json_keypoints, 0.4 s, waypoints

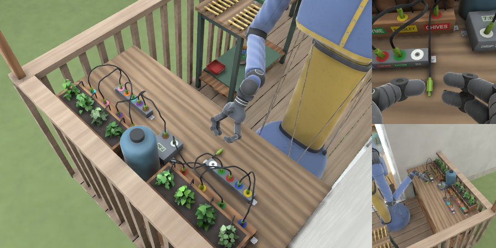R 674 -133 920, 63 2 -78, -8 -99 -9, 25, tips 0 -25 158, 15 23 160, -15 23 160. Base. Camera 1377 342 2195, -41 -41 -81, -70 71 0
{"arm": {"points": [598.3, -136.1, 1013.5, 675.6, -111.0, 922.4, 672.2, -155.6, 918.3], "thumb": [0.0, -24.5, 158.2], "index": [15.2, 22.8, 160.1], "middle": [-15.2, 22.9, 160.1]}, "base": [0.0, 0.0, 0.000]}

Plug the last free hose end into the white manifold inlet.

{"arm": {"points": [675.0, -116.4, 979.1, 697.6, -96.2, 860.9, 694.9, -140.8, 861.2], "thumb": [0.0, -24.5, 158.3], "index": [15.2, 22.5, 160.0], "middle": [-15.2, 23.1, 160.3]}, "base": [0.0, -0.1, 0.001]}
